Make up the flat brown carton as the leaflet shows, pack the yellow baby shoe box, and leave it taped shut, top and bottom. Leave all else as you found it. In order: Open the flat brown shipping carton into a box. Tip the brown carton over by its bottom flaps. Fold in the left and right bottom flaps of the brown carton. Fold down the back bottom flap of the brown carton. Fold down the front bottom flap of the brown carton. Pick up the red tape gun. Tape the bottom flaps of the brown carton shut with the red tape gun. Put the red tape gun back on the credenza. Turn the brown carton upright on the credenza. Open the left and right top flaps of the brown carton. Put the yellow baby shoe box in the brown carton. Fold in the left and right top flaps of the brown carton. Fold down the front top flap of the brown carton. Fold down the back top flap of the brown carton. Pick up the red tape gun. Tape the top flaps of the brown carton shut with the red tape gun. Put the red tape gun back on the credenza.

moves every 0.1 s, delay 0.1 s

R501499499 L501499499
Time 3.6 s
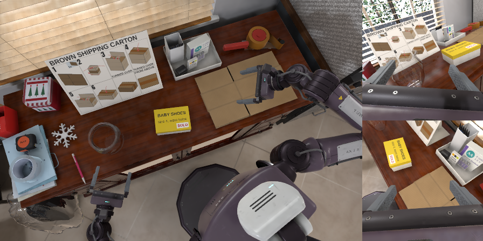C574 R558709345434573516515492598110e661681289 L437729268515507599592536484110e454678143

R501498499 L501498499
R501494499e500494501 L501493499e500495500
R500488500e500487501 L501487500e499488500
R500482500e500481500 L501482500e498482501
R501477499e500481502 L500478499e501480500
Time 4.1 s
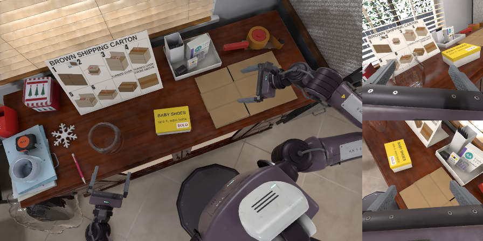C574 R558705345434573516515492598110e661678290 L437725268515507599592536484110e455675143

R501476499e500481502 L500476499e502480499
R501480499e500483502 L501480499e501483499
R501480499e500482501 L501480499e500482500
R501482500e500481500 L501482500e499483501
R501483500e500482501 L501483500e499483500
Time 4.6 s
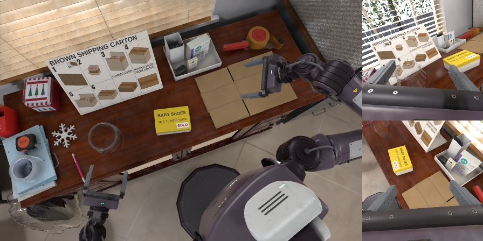C574 R558693345434573516515492598110e661667290 L437713268515507599592536484110e455663143

R501480499e500481501 L500480499e499481500
R501479499e500479500 L501479499e499479500
R501478499e500477500 L501477499e500479500
R501478499e500478500 L501478500e500480500
R501480500e500480501 L501480500e499481501
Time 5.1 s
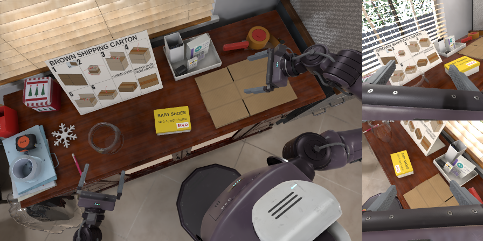C574 R558681345434573516515492598110e661656290 L437701268515507599592536484110e455652143

R500481500e500481501 L501481499e499481501
R500482499e500483501 L500481499e500483500
R501483499e500484500 L501483499e499485499
R501481499e500481500 L501481499e499483500
R501481499e500481500 L501481499e499482501
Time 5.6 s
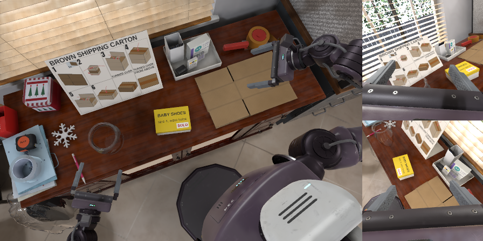C574 R558671345434573516515492598110e661646290 L437691268515507599592536484110e455642143

R501484499e500483500 L501484499e499484501
R501490499e500484499 L501489500e498488501
R501496500
hold
hold
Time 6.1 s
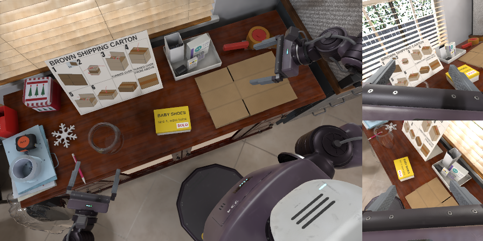C574 R558666345434573516515492598110e661637289 L437686268515507599592536484110e454635143

L500498499
hold
B500500499
B497496492
B493489480
B488482465
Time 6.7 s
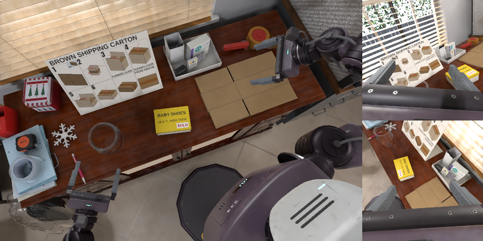C574 R559666345434573517516492598110e662638289 L437686269516507599592536483110e455635144

B483476452
B479471442
R503499499 B477468436
B475466431
B474466429
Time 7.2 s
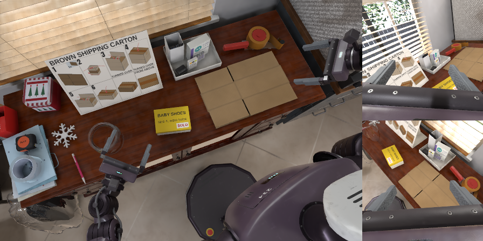C574 R600666345439573529535492593110e690638269 L466686294534507594587536465110e458634167

B475467431
B477469437
B480472445
B485478456
B489485468
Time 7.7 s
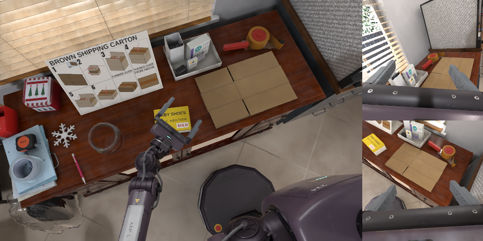C574 R652666332448573544557492582110e720638236 L509686316557507582575536445110e470635196

B494492483
hold
hold
hold
hold
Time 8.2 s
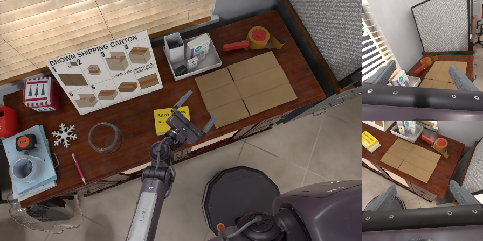C574 R662665327451573547562492578110e725638228 L519686320562507578572536440110e473635202

hold
hold
hold
hold
hold
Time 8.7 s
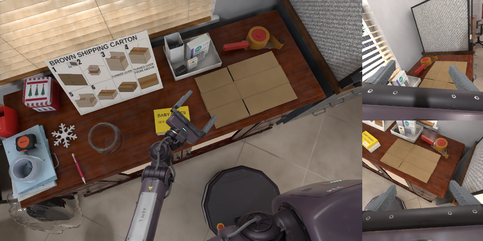C574 R663665327451573547562492578110e725638228 L520686320562507578572536440110e473635202

hold
R497512510499503500460 L501508504494495500460
R494524521499506500460 L502517509488491500460
R492528526499506500460 L503521512485490500460
R492528526498506500500 L502521512485489501500
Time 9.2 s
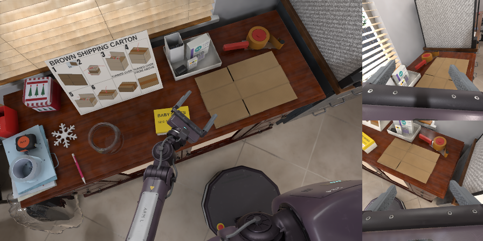C574 R661672333453574548566493575110e727636236 L520691323555517582577529443108e473636203

R492527525498507500460 L502520510486489501460
R493527525499507500460 L502519509486490501460
R493527524499507500460 L502519509486490500460
R492527525499507500460 L501520509486489500460
R492528525499507500460 L501520509485489501460
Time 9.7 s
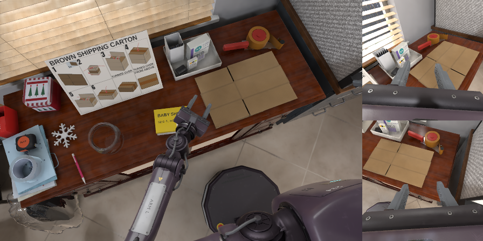C574 R657686346458576550574496567050e729636250 L521701329539538584586516452043e472641206

R492528525499507500465 L502520510485490501472
R492527525499507500500 L502520509486490501500
R492527525499507499500 L502520508486489501500
R492527525499507499500 L501519508486489500500
R492527524499506500500 L501519508485489500500
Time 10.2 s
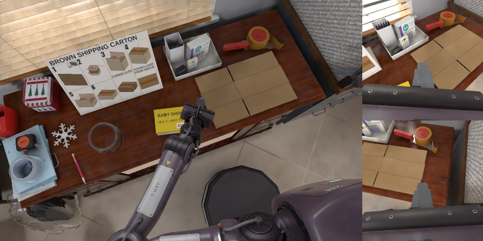C574 R651704363466578553583497556000e726643273 L522714335520563575595505470000e471656219

R492527524499506500500 L502519508485490501500
R492527524498507500500 L503519507486490501500
R492526525499507500500 L503519507486489500500
R492527524499507500500e482514529 L502519507485489500500
R492527524499506500500 L502519506485490501500
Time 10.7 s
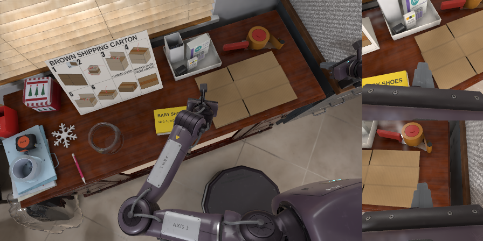C574 R647718376472579554588499547000e720650286 L523724340508580560599499488000e475667235

R492525525499506500500 L502519506486490501500
R492527524499507500500 L503519506486490501500
R493524521499506500500 L503517505486490501500e520501540
R496514512 L502509503492494500500e512495526
R499503503500501500500 L500501500498498500500e505498509
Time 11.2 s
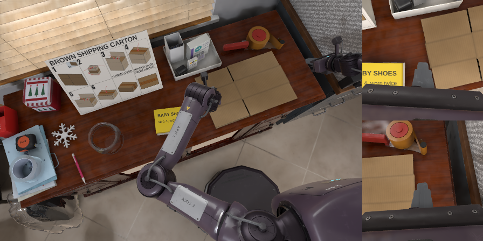C574 R642734390479581555593500536000e709658299 L524735344498593536600500508000e485672257

R500498497
L499499497
hold
hold
R497517499 L501517500
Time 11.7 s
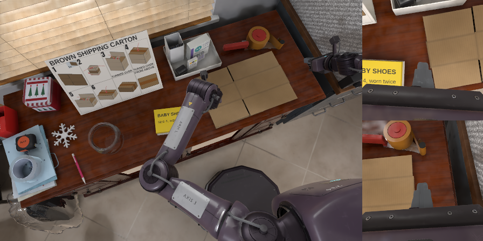C574 R642735391479581555594500535000e708659300 L524736344497594534600500509000e485672259

R495534497 L502534499
R494540497 L503540498
R494538497 L503539498
R494538496 L503539498500499500500
R495536497 L502536498
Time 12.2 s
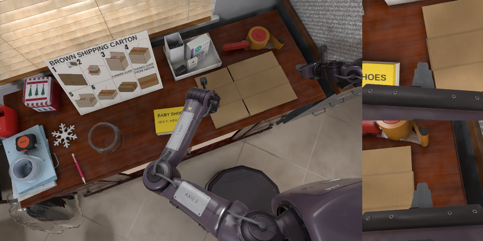C574 R639754390479581555594500535000e703667302 L525755344497594534600500510000e488679257

R497522498 L501522498
hold
hold
L500499498
hold
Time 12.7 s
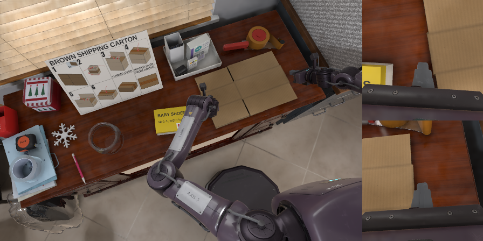C574 R638762390479581555594500535000e701670303 L526763344497594534599500510000e489681257

hold
R500499499
R500498498
hold
hold
hold
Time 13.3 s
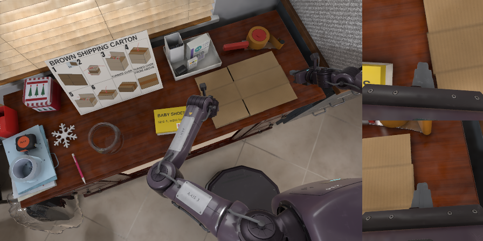C574 R638761389479581555594500535000e701670303 L526763344497594534599500510000e489681257

R497509498 L503510500
R493518497 L506518502
R490514495 L509513503
R490503495 L510504503
R492496495 L508500501
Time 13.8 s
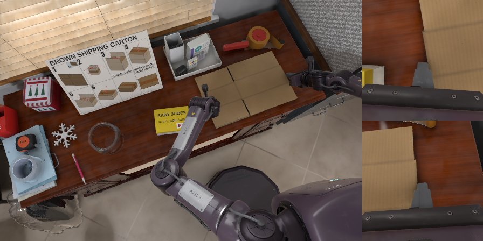C574 R635767388480581555594500535000e699673303 L529768345496594534599500511000e493683259

R493492496500499500500 L506499500
R492487497 L507499500
R493483498 L507499501
R495479498 L509499501
R496476498 L512499502
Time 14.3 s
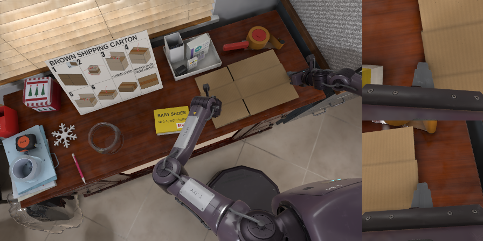C574 R635760388481581555594499535000e701670303 L529768346495594533599502511000e493683260

R497472498 L516499504501502498500
R497469499 L519499506502504498500
R493467497 L521499507505507498500
R489467496 L524498508507510497500
R485471494e500491504 L525498508509513496500
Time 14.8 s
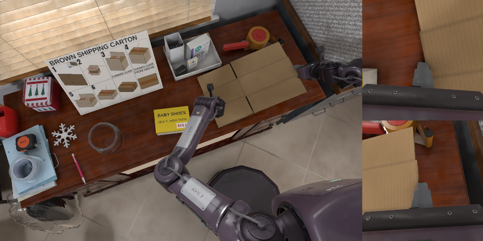C574 R637743388482581556594498534000e705664302 L534768347496593538600503504000e494684260

R480476492e497492506 L525499507510515496500
R478483491 L525499506510516495500
R483488494 L517502505510516496500
R486491494 L514502503510516496500
R485492492 L514501502510516496500
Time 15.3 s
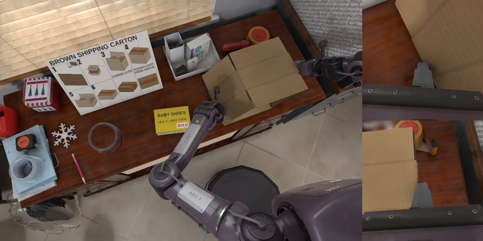C574 R631734387481581556594499534000e704661303 L540767350509585551598502480000e490682256

R483493492 L515501501509517495500
R482496491 L516501501509517495500
R481498491 L516500502509516494500
R481498491 L515500502508516494500
R483496492 L508500501508515495500
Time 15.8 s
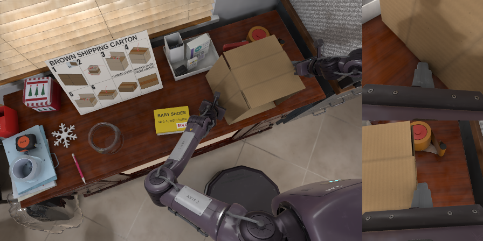C574 R623729384480581555594499535000e702661306 L544767351531574560589500454000e487682252

R480498491 L508500500508515495500
R478500490 L510500501507516494500
R479502490 L508497500506515494500
R488504494 L494485493504509496500
L481473485503502498540
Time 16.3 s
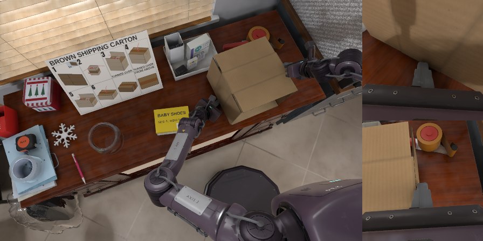C574 R612727379479581555594500535000e697662310 L546766351553562557574500432000e487682252

R501504498 L482474478504496498540
L493481473506492497540
L501485470508489496540
L506488468509487496540
L508488467510486496500
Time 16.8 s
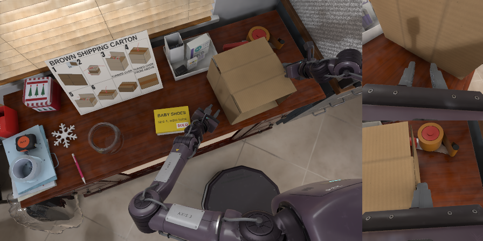C574 R612727379479581555594500535000e696662310 L541755338548553570582503443038e478675235

L509488467511486495500
L508489467510486495500
L508489468510486496500
L511490475511486496500
L515491483510486496500
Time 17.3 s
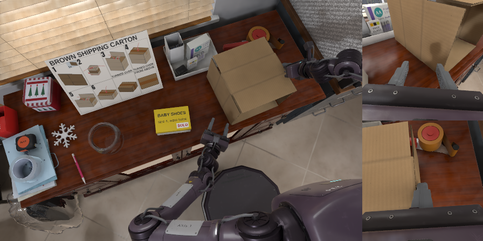C574 R612727379479581555594500535000e696662310 L545748320530535589594505467056e478677221

R501504499 L520492496510486496500
L524494507510486496500
L523496514510486496500e538543512
L518496517509485497500
L508498519507485499500
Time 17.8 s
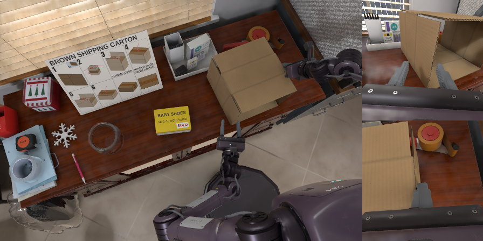C574 R612727379479581555594500535000e696662310 L557745323503514599600501496056e497701223

L498500519506484500500
L493499519506483501500
L492499518505483501500
L493500518505484500500
L494500517505485500500e542515507
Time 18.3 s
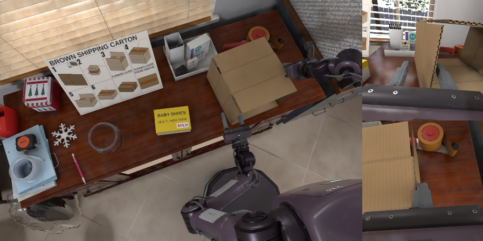C574 R612727379479581555594500535000e696662310 L555745333475504597597501525056e515711228

L496499510503491501500e529509502
hold
hold
L499500499500500499460
L499500499500500500460
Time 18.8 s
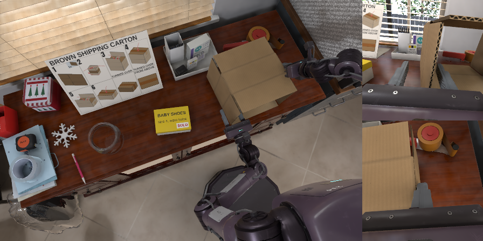C574 R612727379479581555594500535000e696662310 L553745337465500594594500535056e526715230

L500500499500500500460
hold
hold
L499499500500500500460
L499499500500500500465
hold
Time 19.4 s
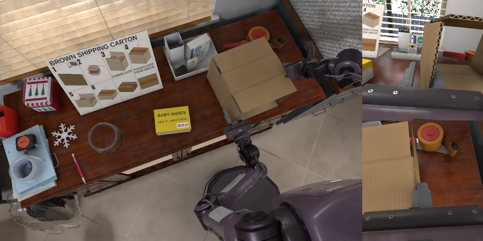C574 R612727379479581555594500535000e696662310 L553745337465500594594500535021e526715230

L499500499
R502504499
hold
hold
R517502488506497503500
